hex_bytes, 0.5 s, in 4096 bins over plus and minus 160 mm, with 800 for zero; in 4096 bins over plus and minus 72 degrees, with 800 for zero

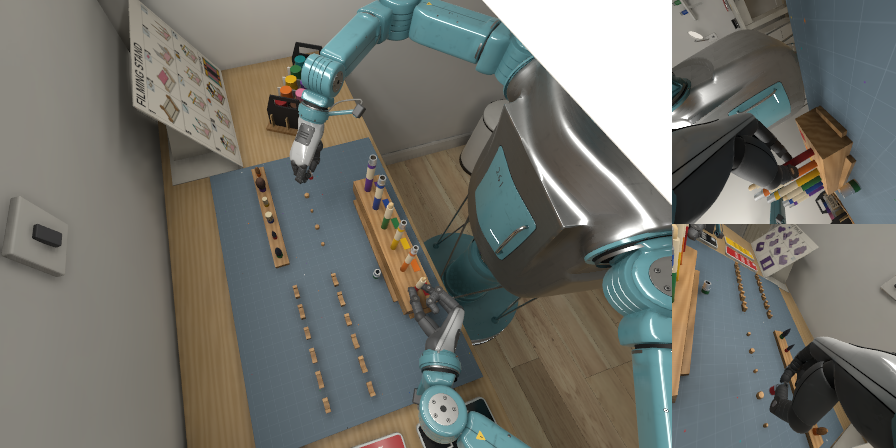R -62 622 446, 0 100 0, -49 0 -87, 0, tips 18 36 106, 19 56 108, 6 44 65. L 168 624 167, -44 31 84, -88 1 -47, 1, tips 15 -36 124, 16 -58 126, 7 -45 64. Base. Camera 717, 0 89 45, 100 0 0

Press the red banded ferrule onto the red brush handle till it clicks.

CAD9D24F97FD804869FE88008008008007EE7FC80180C7E982281868A800800800F328078408047FE7C2806800800800800800800
